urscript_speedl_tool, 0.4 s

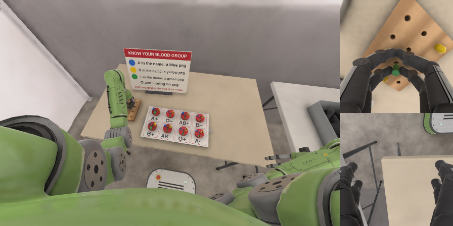R 558 653 85, 0 100 0, -99 0 16, 126, tips 18 -74 147, 18 74 147, -18 74 147, -18 -74 147. L -278 709 470, 0 100 0, -89 1 -45, 0, tips 18 5 146, 18 -6 146, -18 -13 146, -18 12 146. Base. Camera 762, 0 87 50, 100 0 0

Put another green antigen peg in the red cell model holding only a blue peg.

speedl(in_tool([0.000, 0.000, 0.000, 0.00, 0.00, 0.00]), a=5) # right
rq_move(0) # right
set_thumb([0.000, 0.000, 0.000]) # right
set_index([0.000, 0.000, 0.000]) # right
set_middle([0.000, 0.000, 0.000]) # right
set_ring([0.000, 0.000, 0.000]) # right
speedl(in_tool([0.068, -0.078, -0.112, 0.00, 0.00, 0.00]), a=5) # left
rq_move(255) # left
set_thumb([0.000, 0.013, 0.006]) # left
set_index([0.000, -0.019, 0.010]) # left
set_middle([0.000, -0.018, 0.008]) # left
set_ring([0.000, 0.019, 0.008]) # left
set_base([0.000, 0.000, 0.000])
